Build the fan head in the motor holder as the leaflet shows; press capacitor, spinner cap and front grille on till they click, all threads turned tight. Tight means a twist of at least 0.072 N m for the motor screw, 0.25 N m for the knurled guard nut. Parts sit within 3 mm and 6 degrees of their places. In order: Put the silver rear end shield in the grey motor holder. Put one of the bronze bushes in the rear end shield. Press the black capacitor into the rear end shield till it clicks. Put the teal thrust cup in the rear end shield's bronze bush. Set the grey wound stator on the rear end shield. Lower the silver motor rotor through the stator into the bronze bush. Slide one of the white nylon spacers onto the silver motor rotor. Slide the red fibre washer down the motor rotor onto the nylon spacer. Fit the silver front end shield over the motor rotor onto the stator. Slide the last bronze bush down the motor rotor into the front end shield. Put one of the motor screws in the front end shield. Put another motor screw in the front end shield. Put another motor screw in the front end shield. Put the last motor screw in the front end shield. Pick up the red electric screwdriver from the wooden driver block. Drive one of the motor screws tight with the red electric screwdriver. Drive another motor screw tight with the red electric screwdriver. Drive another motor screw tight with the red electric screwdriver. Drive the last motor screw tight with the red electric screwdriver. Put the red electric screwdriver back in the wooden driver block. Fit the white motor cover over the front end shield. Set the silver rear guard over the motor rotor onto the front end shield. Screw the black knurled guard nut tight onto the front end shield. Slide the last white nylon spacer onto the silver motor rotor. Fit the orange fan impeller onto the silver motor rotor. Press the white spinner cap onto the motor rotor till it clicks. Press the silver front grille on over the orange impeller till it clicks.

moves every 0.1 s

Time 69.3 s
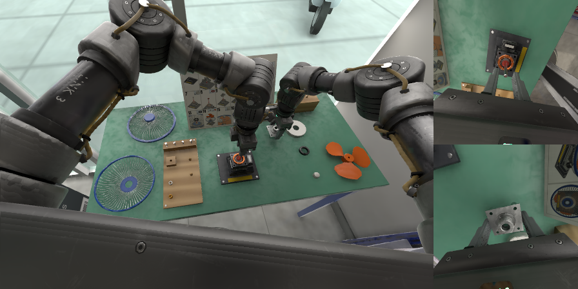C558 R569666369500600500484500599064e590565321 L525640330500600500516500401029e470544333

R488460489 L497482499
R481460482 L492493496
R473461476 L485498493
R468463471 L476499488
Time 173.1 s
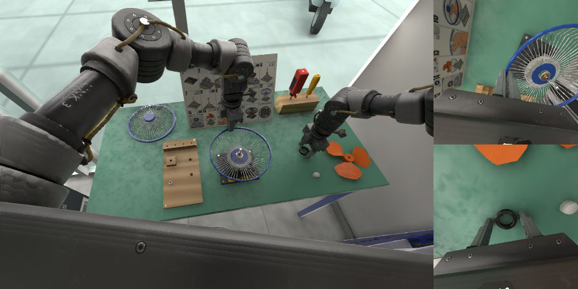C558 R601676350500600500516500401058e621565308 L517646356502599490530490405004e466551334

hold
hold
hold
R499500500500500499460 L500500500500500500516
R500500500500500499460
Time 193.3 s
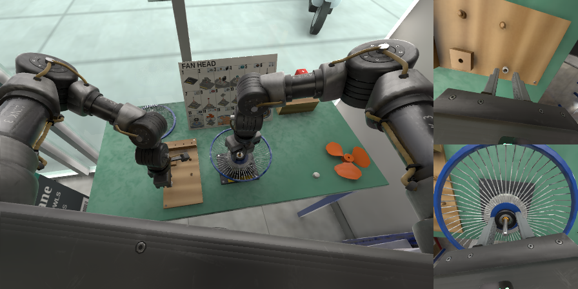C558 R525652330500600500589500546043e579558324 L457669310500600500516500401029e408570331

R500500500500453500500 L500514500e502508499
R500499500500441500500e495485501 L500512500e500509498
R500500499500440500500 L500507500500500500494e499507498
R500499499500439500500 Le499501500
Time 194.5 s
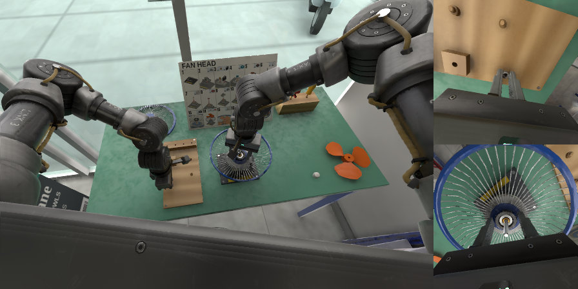C558 R525652330500600500401500515052e571542324 L457674310500600500515500401014e408573331

R500499500500439500500e498496500
R500500500500439500500
R501500501500439501500e502501500
R500500500500439500500e503503500
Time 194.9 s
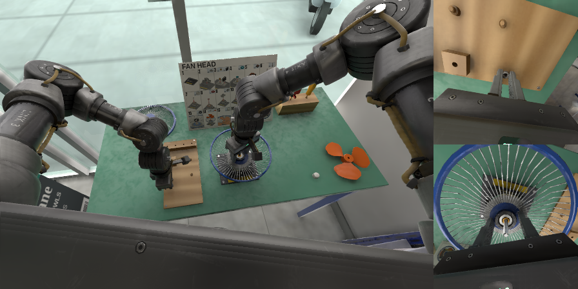C558 R525653330500600500425500433052e570541324 L457675311500600500516500401014e408573331

R500500500500439500500
R500500500500439500500e500500500
R500499500500440500500e501501500
R500499500500439500500e501501500
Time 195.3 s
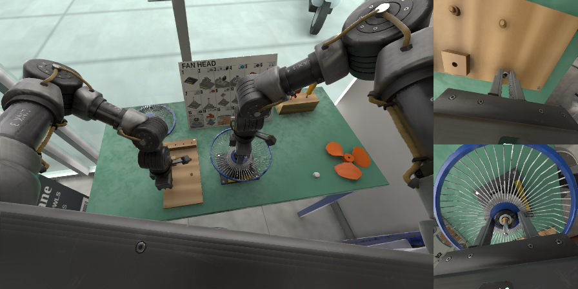C558 R525652330500600500504500400052e570541324 L457674310500600500516500401014e408573331

R501500500500443500494e500500500
R500500499500464500500
R500500499500486500500
R500500500500497500494
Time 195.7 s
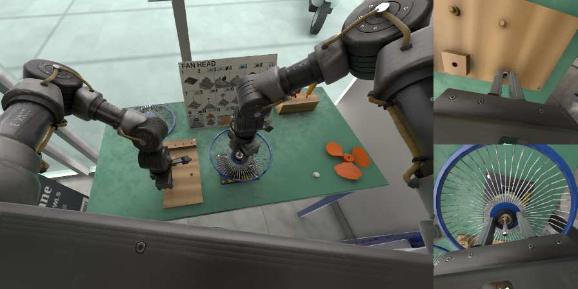C558 R525652330500600500555500416046e570541324 L457674310500600500516500401014e408573331

R500500500
R500500500500500500494
hold
R500500500500501500494
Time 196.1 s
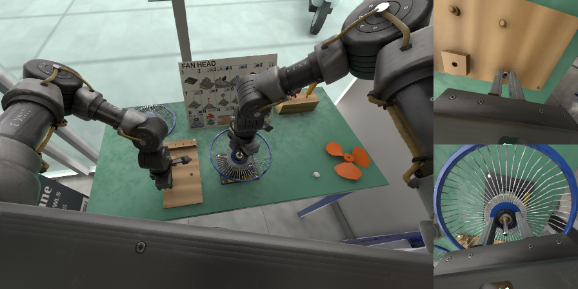C558 R525652330500600500555500417042e570541324 L457674310500600500516500401014e408573331

R500500500500504500500
R500500500500524500500
R500500500500546500500
R501500500500557500500
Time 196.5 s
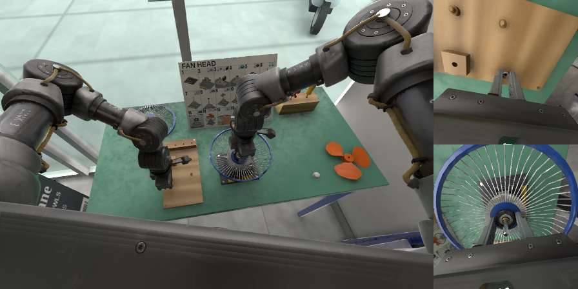C558 R525652330500600500515500401042e572543324 L457674310500600500516500401014e408573331

R501500499500558500500
R500500499500559500500
R500500499500560500500
R500500499500560500500e507513500
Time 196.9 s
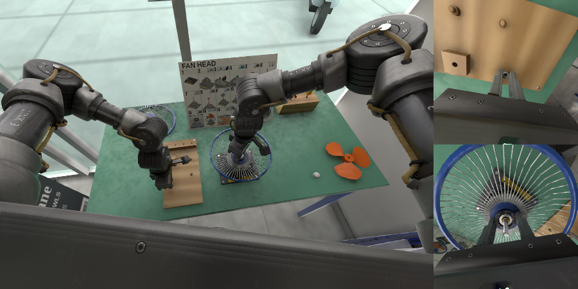C558 R525652330500600500435500424042e575549324 L457674310500600500516500401014e408573330

R500500499500559501500
R500500499500559500500
R500500499500559500500e506512499
R500500499500559500500
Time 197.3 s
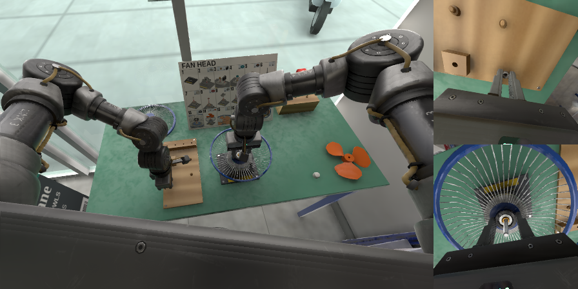C558 R525652330500600500400500497042e578555324 L457674310500600500516500401014e408573330

R500500499500559500500
R500500499500560500500e504509499
R500500499500559500500e500499500
R500500499500559500500
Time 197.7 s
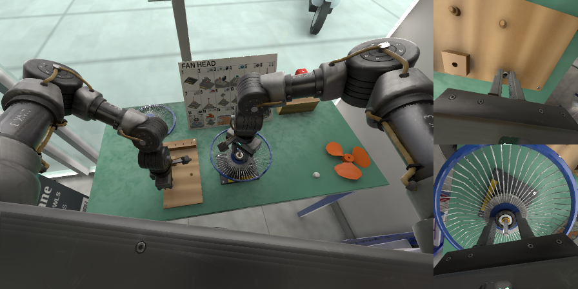C558 R525652330500600500433500574042e579558324 L457674310500600500516500401014e408573330

R500500499500560500500e500501500
R500500499500559500500e500499500
R500500499500560500500e500499500
R500500499500559500500e497497501
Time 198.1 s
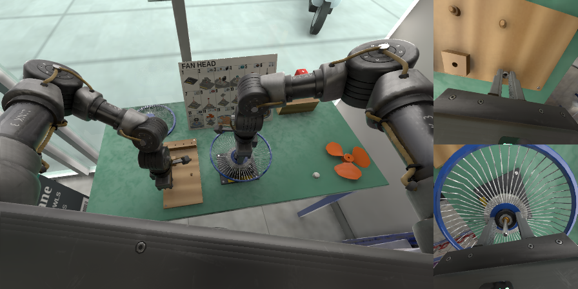C558 R525653330500600500512500599042e579558324 L457674310500600500516500401014e408573330

R500500499500559500500
R500500499500559500500e500499500
R500500500500558500500e500499500
R499500500500546500504
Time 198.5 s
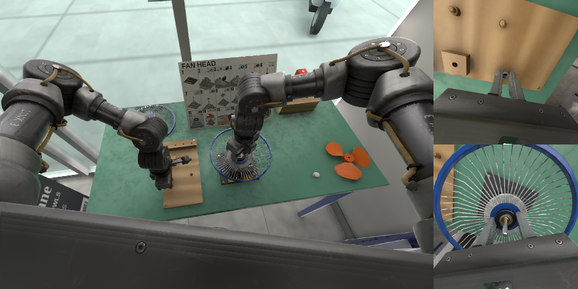C558 R525652330500600500580500560043e579557324 L457674310500600500516500401014e408573331

R500500500500530500504
R500500500500515500500
R500500500500505500504
R500500500500502500500
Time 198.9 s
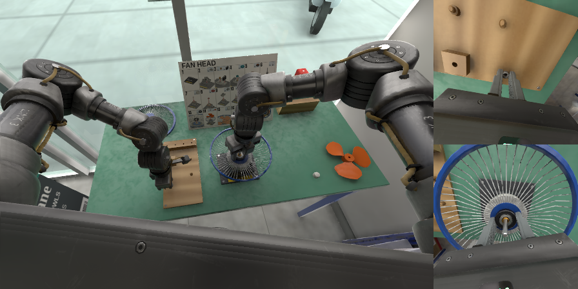C558 R525652330500600500589500545042e580559324 L457674310500600500516500401014e408573331

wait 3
R500500499500501500512 L500500500500500500490
hold
hold
R500500500
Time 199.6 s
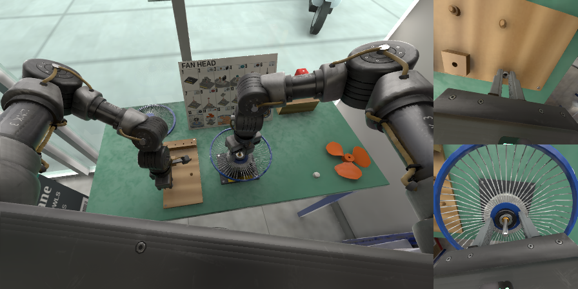C558 R525652330500600500590500544054e580559324 L457674311500600500516500401014e408573331

hold
hold
R500497500 L500497500
R500490500 L500491499
R500479500e501483501 L501482499
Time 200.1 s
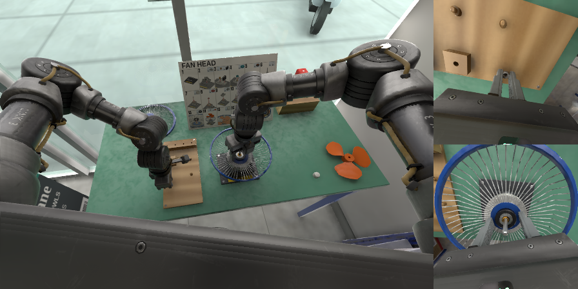C558 R525651330500600500590500544054e580558324 L457672310500600500516500401014e408572331

R500469500e500466500 L501474500
R500467499e500461500 L504469501
R500471499 L510467502
R503482500499498500497 L519466505
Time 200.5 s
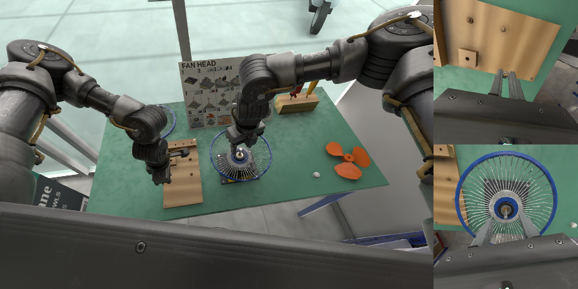C558 R525638330500600500590500544054e580545324 L459661311500600500516500401014e410562333

R509492501499495500497 L529466509
R519498501500489500500 L538468511
R529500502500483500500 L545469513e543470508
R539500502500476500500e534493492 L549470513e545472506
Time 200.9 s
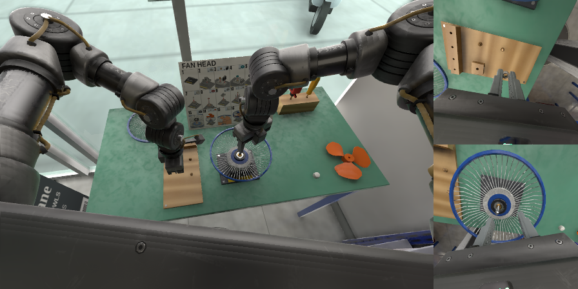C558 R532636330500600500582500557051e587542322 L473646315500600500516500401014e425549337

R548501502500470500500e542492489 L551473513e544476503
R554501503500466500500e546492485 L552477514e542481502
R556506503500464500500e547497482 L552484514e544487499
R557507504500463500500e545497480 L553484516500501499500e542488497
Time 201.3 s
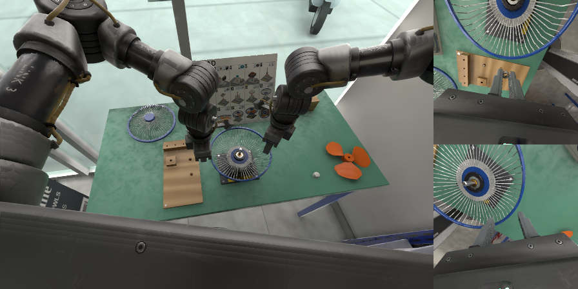C558 R553637332500600500548500588051e605540317 L494637321499600500516500401014e443542338

R557509503500463500500e543499479 L553486516e543489494
R557511503500464500500e540501477 L550488515e543493493
R556512503500464500500 L546492512
R557513503500464500500 L539495511
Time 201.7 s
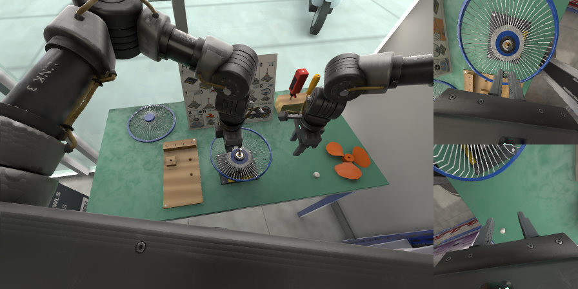C558 R576642333500600500497500600051e622540308 L515632327500600499515499401014e460539335

R555513503501464500500 L530498509
R555514503501464500500e531510475 L519501506
R556514503500464499500e528512476 L510503503
R556514503500464499500e526516476 L503504501
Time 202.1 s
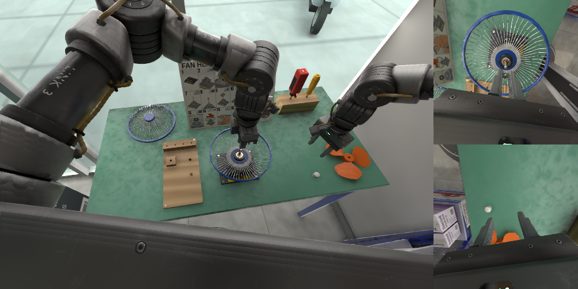C558 R600648334500600500449500586051e634544297 L524632330500600500515500401014e468539333

R556514504500463500500e521514479 L500505500
R555514503500463500500e519514480 L500504500
R556514503501463500500e515513482 L500502500
R554514503501465500500e512514485
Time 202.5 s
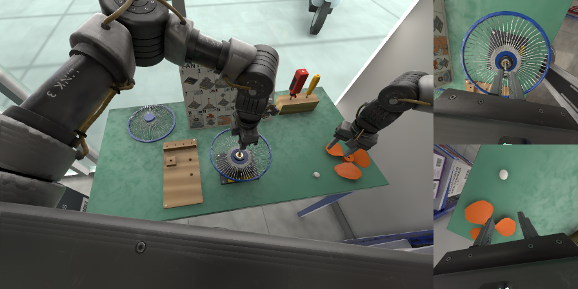C558 R623654336499600499412500548051e643550289 L525634330500600500515500401014e469541333

R551514503501467500500e508512490
R542513503501472499500e505513495
R533514502501478499500e502513496
R522515501500485499500
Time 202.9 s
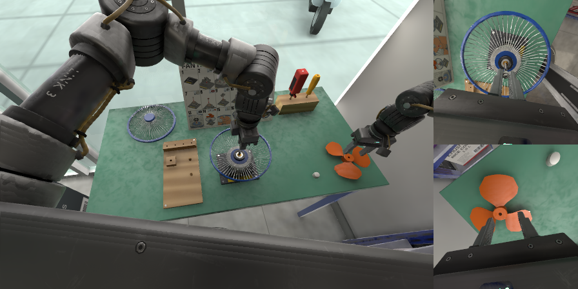C558 R641660337500600500400500510051e645556286 L525634330500600500515500401014e469541333

R513514501500492500500
R505513500500496500500
R501510500
R499507500
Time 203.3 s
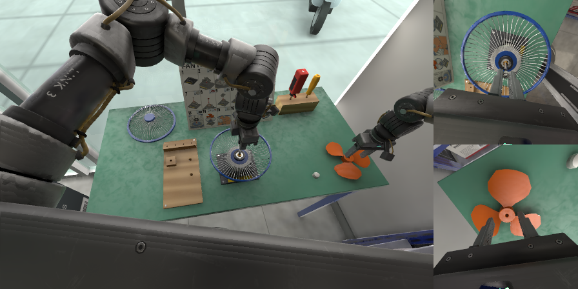C558 R645666337500600499400500501051e644559287 L525634330500600500515500401014e469541333

hold
hold
hold
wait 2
R500503500 L500502500
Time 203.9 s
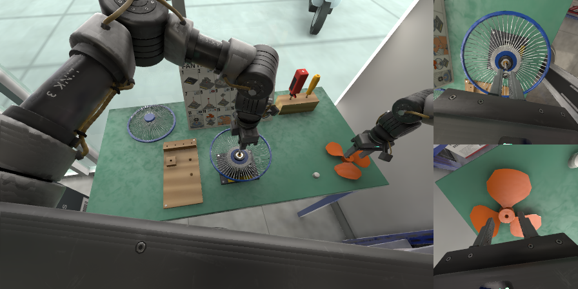C558 R645666337500600500400500502051e643560288 L525634330500600500515500401014e469541333

R500507500 L499504500
R500512500 L499508500
R500514500 L499511500
R499512500 L500512499
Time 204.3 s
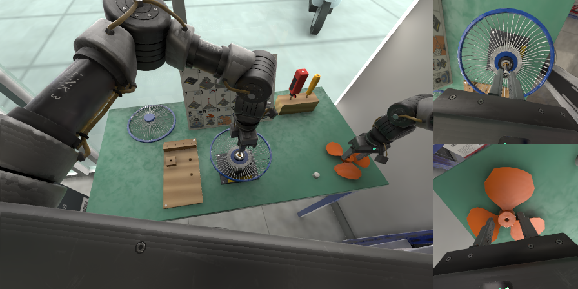C558 R645671337500600500400500502051e642563289 L525638330500600500515500401014e469543333

R499508500500500500460 L500512499
R499503500500500500460 L500515500
R500500499500500500460 L500518500
R500500499500500500490 L500520500
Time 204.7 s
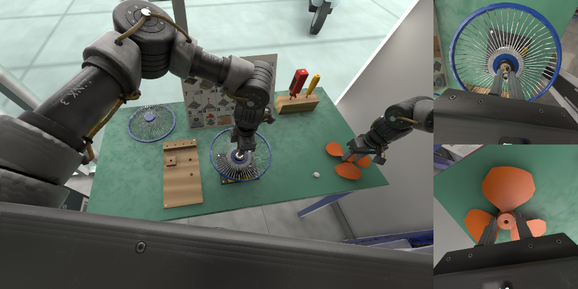C558 R645673337500600500400500502038e642564289 L525644330500600500515500401014e470548333

R500500500500500500490 L500518500
R500500500500500500490 L500513499
L500506499
L499502500
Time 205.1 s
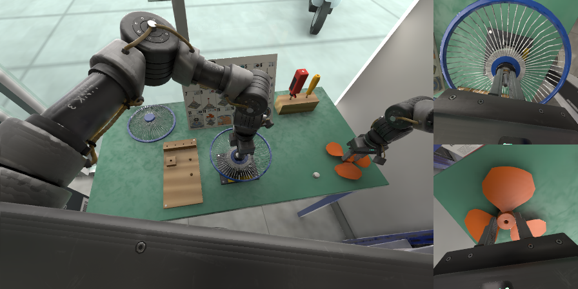C558 R645673337500600500400500502038e642564289 L525649330500600500515500401014e470552333

hold
L500500500
hold
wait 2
L500500500500500500510
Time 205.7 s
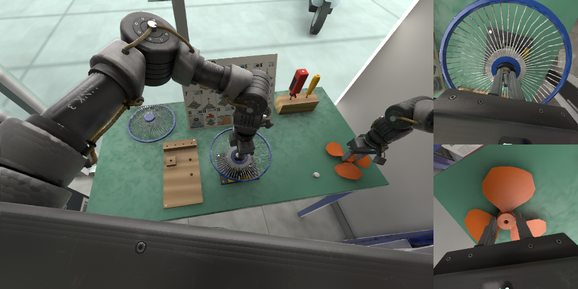C558 R645673337500600500400500502038e642564289 L525649330500600500515500401014e470552333

hold
hold
hold
R500497500 L500496500
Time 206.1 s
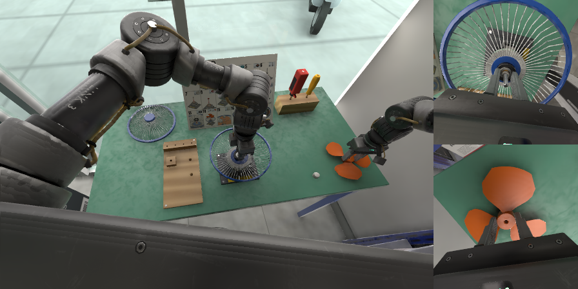C558 R645673337500600500400500502038e642564289 L525649330500600500515500401024e470552333

R500492500 L500490500
R499486500 L499481500
R497480500 L499473499e497476500
R492476499 L499472500e498475499
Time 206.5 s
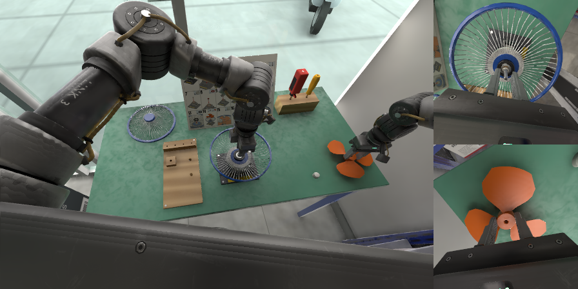C558 R645668337500600500400500502038e643561288 L525642330500600500515500401024e469546333

R485474498 L498480500e498483499
R474475497 L494489503500503500540e494492501
R463476496 L488496507500506500540e489496503
R455476495 L480499512500511500540
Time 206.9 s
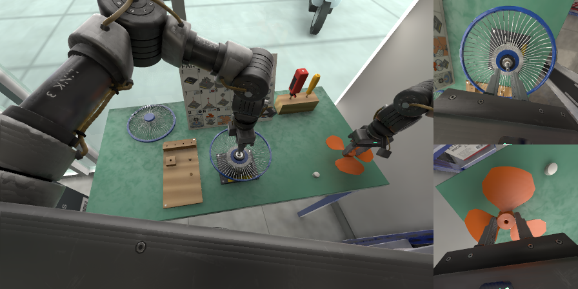C558 R635657336500600500400500502038e645554286 L522636331500600500511500401030e466541334

R449476495500500500500e496484506 L471500516500515500536
R446475494 L462500521500519500500
R446476493 L456501525500523500500
R446477494 L453503527500525500500
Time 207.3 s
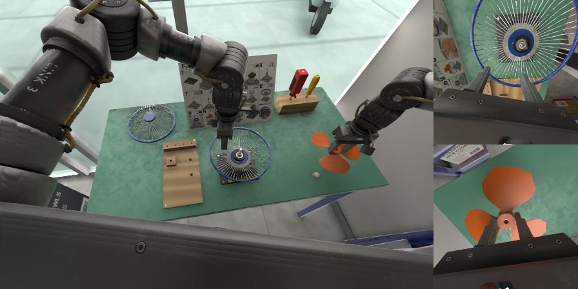C558 R613648334500600500400500502038e643549289 L508637340500600500484500401066e454539336

R446477494 L454505527500525500500
R445477494 L453507528500525500500
R445479494e475486524 L453509527500525500500e466496500
R445482494e471486526 L453510527500525500500
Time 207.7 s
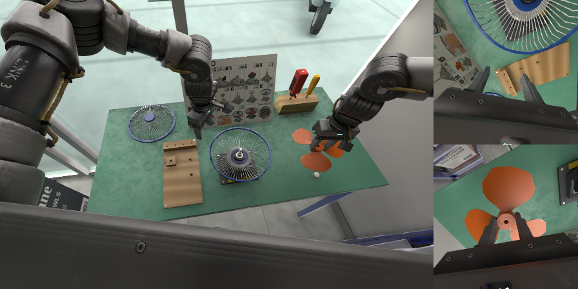C558 R591638331500600500400500502038e635544297 L489640351500600500450500413066e438537337

R445485494 L453510527501525500500
R445488493 L453510527501525500500e467504498
R444490493e458484528 L453510527500525500500e467511497
R445492494e454483526 L454511527500525500500e470516498
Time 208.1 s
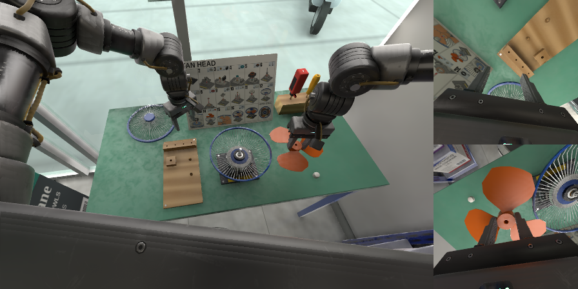C558 R568633328500600500400500502038e619538309 L469644362500600500423500437066e425539336

R445493494e454489524 L454511527500525500500e473514496
R444494493 L453510527501525501500e474516496
R445494493 L454510527501525501500e477518496
R448495494 L454510527501525500500e480517496
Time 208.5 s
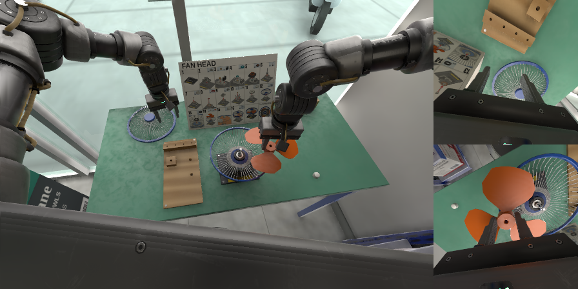C558 R545630325500600500400500502038e600535318 L450648373500600500405500468066e414546335

R451497494 L453511527500525500500e486516498
R459498495 L455511526500524500500e492518498
R469499496 L459511524501523500500e496516499
R480500498 L465510521501520500500e500516499
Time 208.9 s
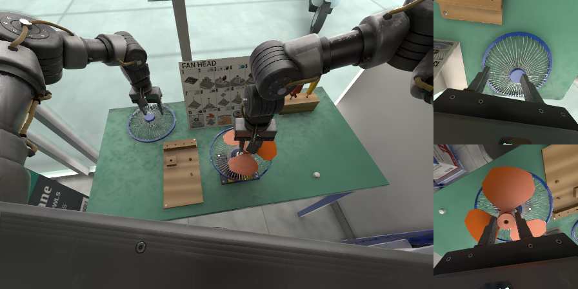C558 R528629323500600500400500502038e584535322 L431653384501600500400501502066e411553334

R490503498 L473510517501516501500e505516500
R497504499 L482511511500511501500
R500504500 L491510506500506500500
R500504500 L496510503
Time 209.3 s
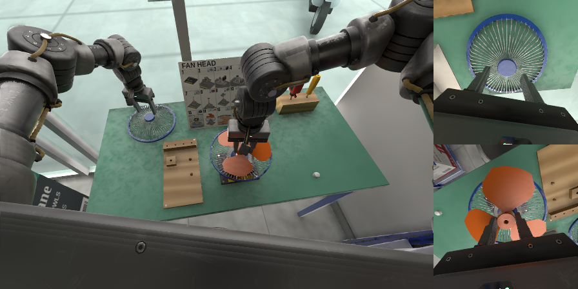C558 R525631323500600500400500502038e580536322 L422657389500600499402501519066e413559334

R500502500 L498509501
L499506500e501509499
hold
hold
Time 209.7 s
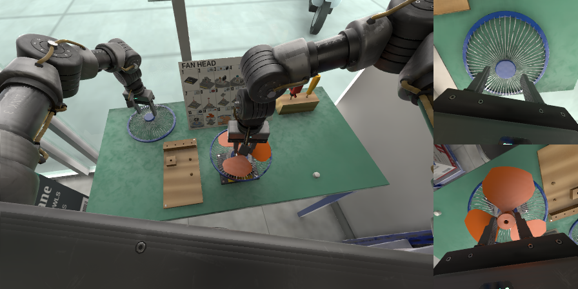C558 R525631323500600500400500502038e580537323 L422660389500600500402501519066e414562334

L501500500
hold
hold
hold
R500501502
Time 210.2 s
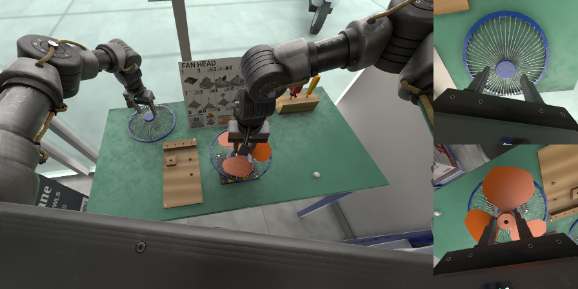C558 R525631323500600500400500502038e580537323 L422660389500600500402500519066e414562334

R500502506
R500503510
R500503512
R500503511
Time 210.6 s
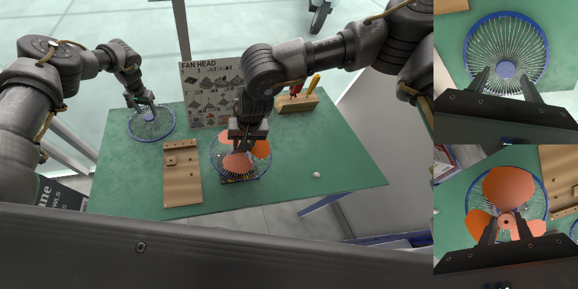C558 R525632327500600500400500502038e580538323 L422660389500600500402500519066e414562334

R499503508
R499504503
R500504501
R501505500
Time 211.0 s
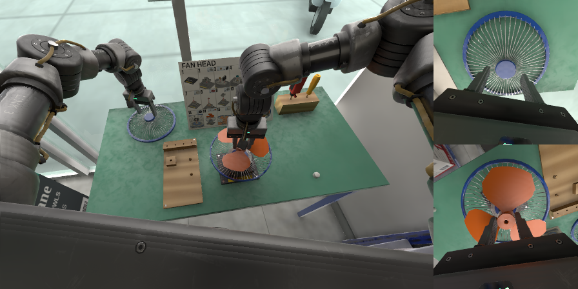C558 R525634329500600500400500502038e579539323 L422660389500600500402500519066e414562334

R500507500
R500512499
R500515499
R500517500
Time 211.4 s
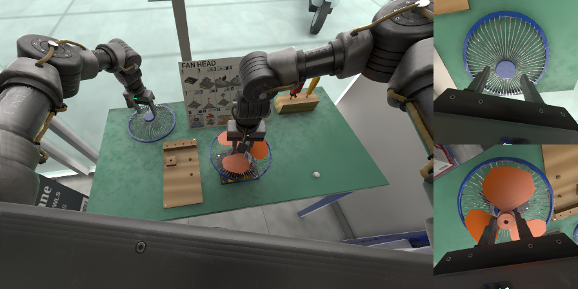C558 R525639329500600500400500502038e579543323 L422660389500600500402500519066e414562334

R500516500
R500511500
R500506500
hold
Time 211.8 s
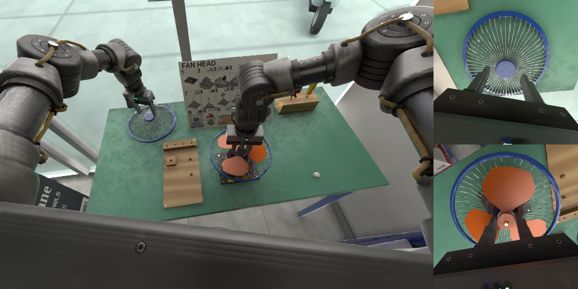C558 R524643329500600500400500502038e578546324 L422660389500600500402500519066e414562334

hold
hold
R500501500500500500510
R500501499500500500509
hold
